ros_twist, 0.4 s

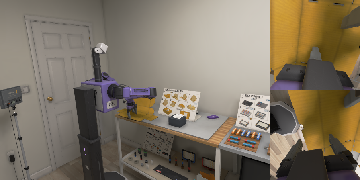R 399 -55 40, 16 0 -99, 99 0 16, 94. L 513 41 35, 15 -25 -96, -99 0 -16, 0. Base. Camera -808 -1256 655, 71 67 -20, 68 -73 -6

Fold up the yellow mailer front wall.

right_twist: {linear: {x: 0.024, y: 0.004, z: -0.030}, angular: {x: 0.00, y: 0.00, z: 0.00}}
right_gripper: {position: 0.094}
left_twist: {linear: {x: 0.001, y: 0.000, z: -0.023}, angular: {x: 0.00, y: 0.00, z: 0.00}}
left_gripper: {position: 0.000}
cmd_vel: {linear: {x: 0.000, y: 0.000}, angular: {z: 0.000}}
